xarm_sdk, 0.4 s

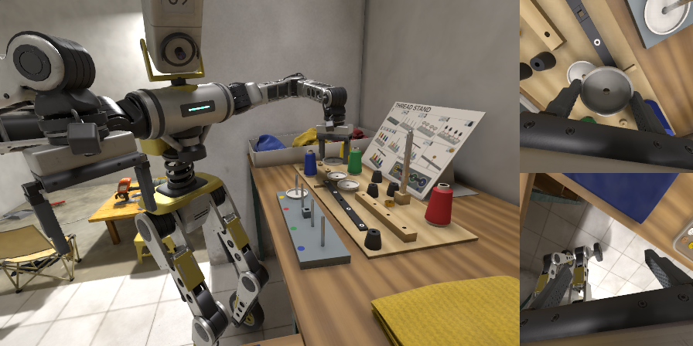R 310 -347 1037, 0 0 -100, 0 -100 0, 110. L 365 346 926, 0 0 -100, -100 2 0, 74. Base. Camera 681 -445 1208, -60 72 -35, 79 61 -9
right.set_servo_cartesian([310.2, -347.2, 1037.4, 179.9, 0.0, 0.0])
right.set_gripper_position(850)
left.set_servo_cartesian([364.6, 345.8, 926.3, 179.7, 0.0, -91.2])
left.set_gripper_position(570)
base.move(0.0, 0.0, 0.0)

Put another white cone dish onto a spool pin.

right.set_servo_cartesian([310.3, -347.4, 1037.4, 180.0, 0.0, 0.0])
left.set_servo_cartesian([357.9, 246.3, 930.0, 180.2, 0.1, -91.9])
left.set_gripper_position(492)
base.move(-0.1, 0.0, 0.0)
